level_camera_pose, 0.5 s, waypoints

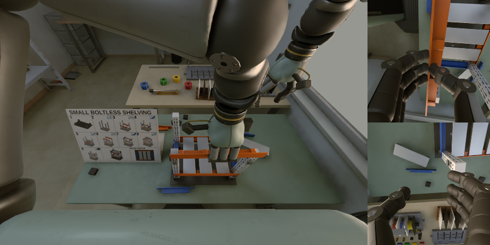R 297 298 342, 0 100 0, -100 0 0, 59, tips 0 -40 145, 23 37 147, 0 37 146, -23 37 146. L 99 337 153, 6 99 -11, 3 11 99, 0, tips 0 8 144, 23 -7 146, 0 -6 146, -23 -6 146. Base. Head 0 52. Camera 1418, 0 79 62, 100 0 0
R574575336500600500400500500059t500500500i500500500m500500500r500500500 L525584288506599489503511599000t500500500i500500500m500500500r500500500 B500500500 E500500

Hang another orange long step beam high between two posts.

R574575336500600500400500500058i500501500 L524586289506599489503511599000t500469479i500519490m500519490r500519490
